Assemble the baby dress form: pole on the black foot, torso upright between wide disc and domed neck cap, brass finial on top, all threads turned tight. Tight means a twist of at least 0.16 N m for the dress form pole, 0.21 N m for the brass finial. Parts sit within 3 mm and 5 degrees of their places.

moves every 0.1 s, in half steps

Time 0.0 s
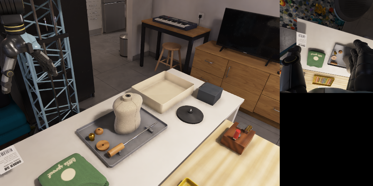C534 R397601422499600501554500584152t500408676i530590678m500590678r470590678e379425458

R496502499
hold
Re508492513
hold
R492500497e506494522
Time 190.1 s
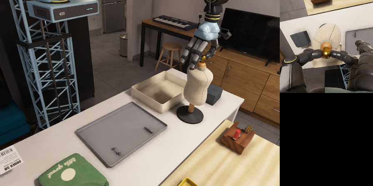C534 R577595468500600500415500447021t500476657i530595676m500521659r470598675e491485541

Rt500499500m500499500r500501500
R496500499m500500499r500501500
Rt500499500m500500499
R496500499
R496496499t500498500m500501500
R496488499t500493501i500509496m500506500r500507496
R496474499t500488500i500517491m500512500r500513492
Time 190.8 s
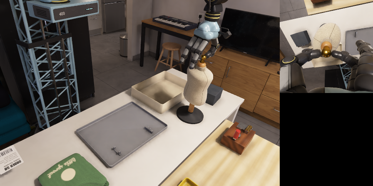C534 R577594469500600500415500448031t500471657i530599674m500526659r470603673e490484542

R495460496t500490501i500517490r500518488
R495444496t500495501i500516489m500506501r500517488
R495434496i500514489
R497428498i500511492r500507494
R497428498i500507494r500504496
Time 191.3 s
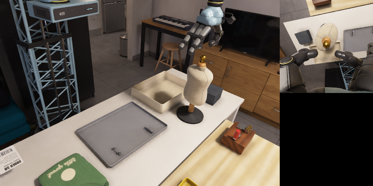C534 R577578469500600500415500448047t500464658i530623658m500534660r470621660e487477542

R495436496r500504496
R495448496r500504496
R495464496i500505496r500505496e520544497
R497478498i500505496
R498490499
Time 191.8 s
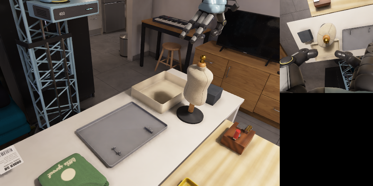C534 R577568469500600500415500448047t500464658i530623658m500534660r470625657e485473543

Rr500501499
R494498495
hold
hold
hold
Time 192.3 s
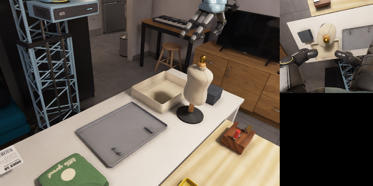C534 R577568469500600500415500448047t500464658i530625657m500534660r470625656e485473543

hold
hold
hold
hold
hold
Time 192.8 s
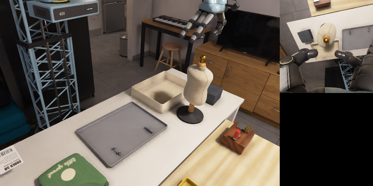C534 R577568469500600500415500448047t500464658i530625657m500534660r470625656e485473543

done
